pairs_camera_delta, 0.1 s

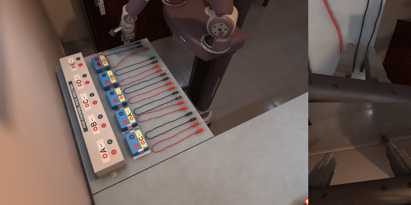R -335 -589 1264, 0 54 84, 44 76 -49, 94. L -162 -342 1139, -23 30 93, -40 -90 19, 25. Base. Camera 870, 0 -54 -84

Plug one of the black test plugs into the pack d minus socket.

R: position x=-1 y=+0 z=+1 | L: position x=+25 y=-25 z=+36 rotation rx=+3.1 ry=+11.2 rz=-7.2 | base forward=+0 left=+0 turn_left=+0.0
